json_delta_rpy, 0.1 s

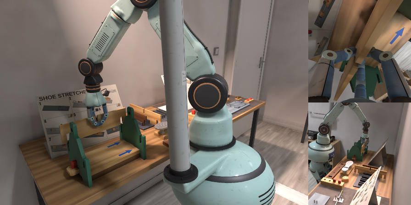R 405 208 163, 2 -1 -100, -100 7 -2, 4, tips 0 -15 146, 8 5 143, -2 5 144. Base. Camera -367 546 510, 72 -63 -30, -66 -75 -1

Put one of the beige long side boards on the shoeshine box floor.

{"arm": {"position": {"x": -0.1, "y": 0.0, "z": -6.8}, "grip": 0.13}}
